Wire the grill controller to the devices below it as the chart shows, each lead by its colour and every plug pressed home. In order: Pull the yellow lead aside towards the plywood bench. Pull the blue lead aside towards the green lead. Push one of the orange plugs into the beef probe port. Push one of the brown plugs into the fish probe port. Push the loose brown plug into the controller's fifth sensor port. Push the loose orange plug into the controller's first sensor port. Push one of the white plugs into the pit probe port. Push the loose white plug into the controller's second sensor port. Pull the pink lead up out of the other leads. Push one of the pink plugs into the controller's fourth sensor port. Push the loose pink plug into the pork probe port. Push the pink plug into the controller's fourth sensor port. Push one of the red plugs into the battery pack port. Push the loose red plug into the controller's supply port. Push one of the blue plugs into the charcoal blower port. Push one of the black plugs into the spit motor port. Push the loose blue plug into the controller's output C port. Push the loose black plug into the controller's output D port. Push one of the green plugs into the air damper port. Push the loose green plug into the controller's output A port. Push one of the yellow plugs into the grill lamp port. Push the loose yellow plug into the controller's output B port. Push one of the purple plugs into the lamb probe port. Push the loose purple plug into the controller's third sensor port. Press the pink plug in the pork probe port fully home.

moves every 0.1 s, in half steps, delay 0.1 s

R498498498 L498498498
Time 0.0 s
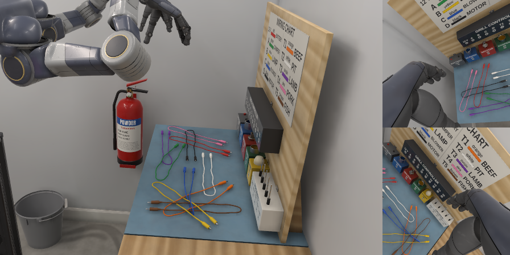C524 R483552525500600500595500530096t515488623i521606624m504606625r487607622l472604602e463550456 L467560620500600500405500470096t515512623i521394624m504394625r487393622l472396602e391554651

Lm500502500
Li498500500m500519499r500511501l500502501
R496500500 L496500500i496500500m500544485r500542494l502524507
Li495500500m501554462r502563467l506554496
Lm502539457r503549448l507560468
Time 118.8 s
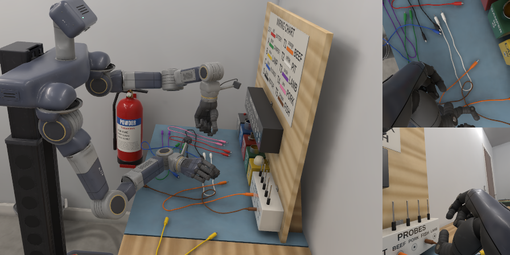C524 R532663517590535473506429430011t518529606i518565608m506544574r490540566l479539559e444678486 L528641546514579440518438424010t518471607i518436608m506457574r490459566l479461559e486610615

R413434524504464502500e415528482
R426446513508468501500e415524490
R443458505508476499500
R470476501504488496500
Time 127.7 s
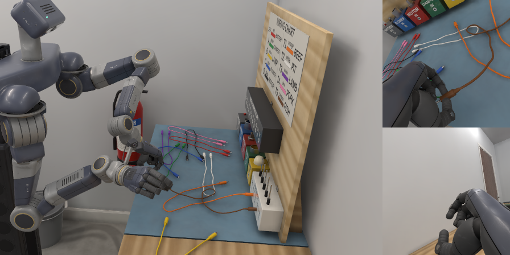C524 R495638455593532480508431428011t518528606i518565608m506544574r490540566l479539560e382687482 L474678538499600500413499451000t518464605i519444607m507455563r490457556l478458551e461588590

L529472489498536500500e496502546
L529472489500536500500e496506544
L531474489500536500500e492494537
L531476487498538500500e489488533
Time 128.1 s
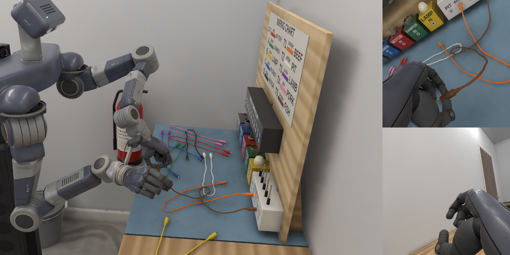C524 R495638455593532480508431428011t518528606i518565608m506544574r490540566l479539560e382687482 L481671535499600500402499480000t518464605i519444607m507455563r490457556l478458551e459586600

L532476485498538500500e492506537
L532476485500536500500e498522540
L532478485500536500500t501486493i503515491
L532480485500538500500
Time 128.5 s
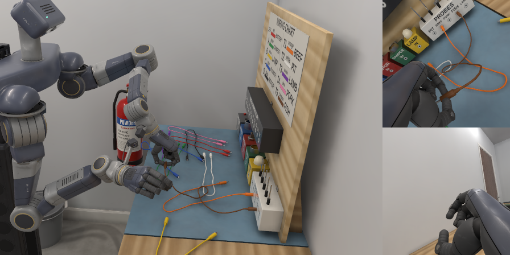C524 R495638455593532480508431428011t518528606i518565608m506544574r490540566l479539559e382687482 L488667532498600501400498505000t518464605i519444607m507455563r490457556l478458551e458587606

L532480483498538500500
L532482483498536500500
L530482483500536500500e497506512
L528484482500538500500e499508508
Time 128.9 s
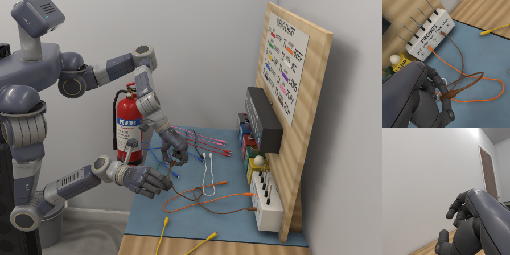C524 R495638455593532480508431428011t518528606i518565608m506544574r490540566l479539560e382686482 L495663528498600501406498533000t517464605i519444607m507455563r490457556l478458551e457589611

L528484482500538500500e501514508
L526486484500536500500e503518506
R498500504 L524488484500536500500e506524503
R496502522500494502500 L522488484500538500500e508530501
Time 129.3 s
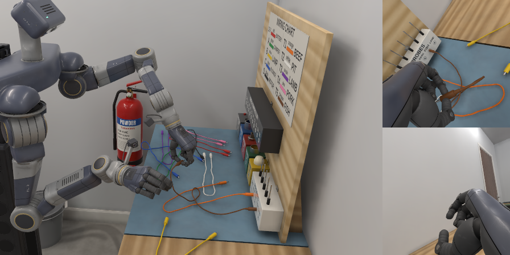C524 R495638455593532480508431428011t518528606i518565608m506544574r490540566l479539559e382687482 L501660524498600502418497558000t517464605i519444607m507455563r490457556l478458551e457591612

R492506547500490502500 L520488482500538500500e511534495
R489510573500490502500 L518490484500538500500e511534491
R487516593500492502500 L514492483500538500500e511534487
R488518605500492502500 L512494483498536500500e512532483
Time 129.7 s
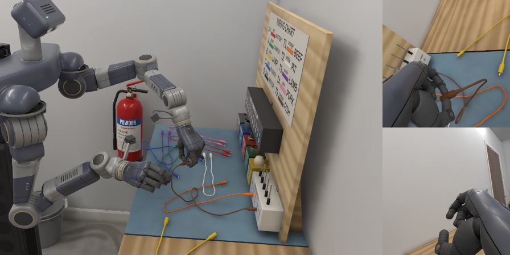C524 R494640468593534486514431429011t518528606i518565608m506544574r490540566l479539560e378686485 L506658520498600503438497579000t517464605i519444607m507455563r490457556l478458551e459598611

R488518611500492502500 L507494485500532500500e510530483
R487520615500490502500 L505494488500528498500e507524485
R487520613500490502500 L501496488500524500500t503486493i503515489
R488518603500492502500 L499498486500516500500
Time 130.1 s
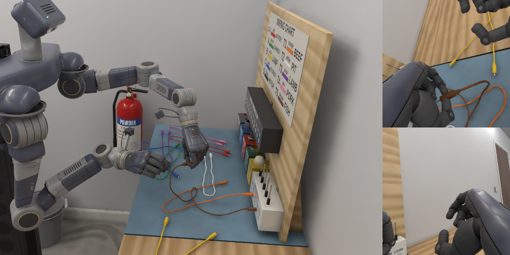C524 R492644493593535492520431430011t518528606i518565608m506544574r490540566l479539559e379686482 L508657517499600503458497591000t517464605i519444607m507455563r490457556l478458551e461604608

R490514589500492502500 L497498484500510500500
R492512568500490504500 L499498490
R494508548500490504500
R496502524 L496498500
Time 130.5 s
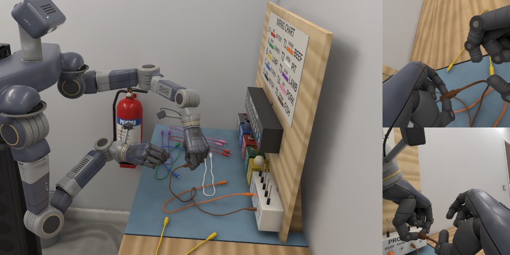C524 R490648512593536498526431432011t518528606i518565608m506544574r490540566l479539559e398685472 L508657514499600503464496593000t517464605i519444607m507455563r490457556l478458551e462606605

R497500508
L498498500
hold
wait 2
B502503500
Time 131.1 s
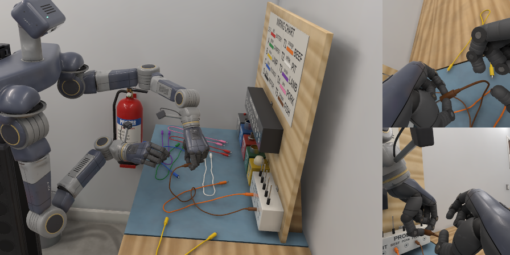C524 R490648513593537499526432432011t518528606i518565608m506544574r490540566l479539560e398685472 L508657514499600503464497593000t517464606i519444607m507455563r490457556l478458551e462606605

B507512499
B514524499
B522536498
B527545498
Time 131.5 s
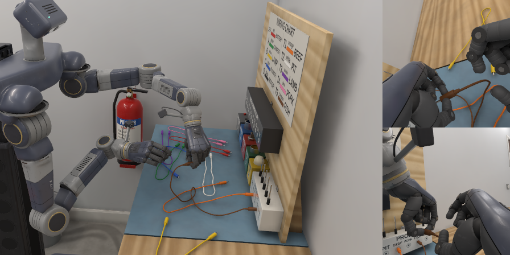C524 R492648516593536499526432432011t518528606i518565608m506544574r490540566l479539560e402685477 L511657518499600504464496593000t517464606i519444607m507455563r490457556l478458551e465606609

B529549498
B530549498
B528546498
B523539498
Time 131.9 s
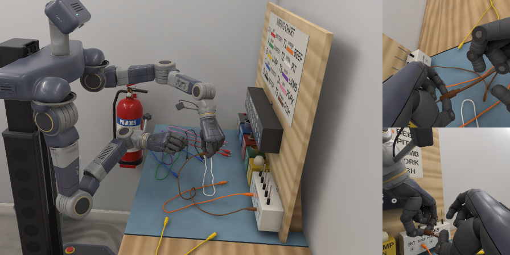C524 R506648538593537498526431432011t518528606i518565608m506544574r490540566l479539560e414685497 L525657539498600503465497593000t517464606i519444607m507455563r490457556l478458551e479606629

B517529499
B510517499
hold
hold
